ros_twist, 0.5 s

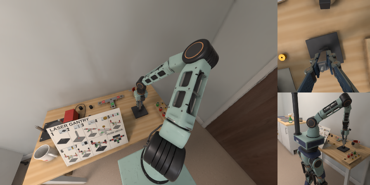R 466 -96 109, 12 2 -99, 1 -100 -2, 19. Base. Camera -5 104 785, 65 -27 -71, -38 -93 0

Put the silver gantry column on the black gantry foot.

twist: {linear: {x: 0.000, y: 0.000, z: -0.004}, angular: {x: -0.01, y: -0.01, z: 0.00}}
gripper: {position: 0.031}
cmd_vel: {linear: {x: 0.000, y: 0.000}, angular: {z: 0.000}}
